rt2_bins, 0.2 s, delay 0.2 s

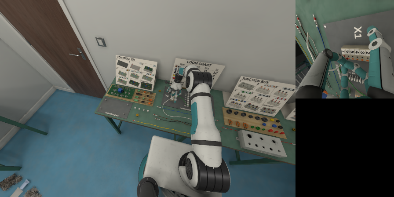R 644 113 917, -36 -1 -93, 44 -89 -16, 1, tips 0 -8 132, 89 -29 145, 4 4 129, -7 9 133, -89 -29 145. Base. Camera 12 206 1760, 53 14 -83, 25 -97 0

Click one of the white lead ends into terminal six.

0 127 126 126 128 128 128 255 128 128 128 128 128 128 128 128 128 128 128 128 128 128 128 128 128 128
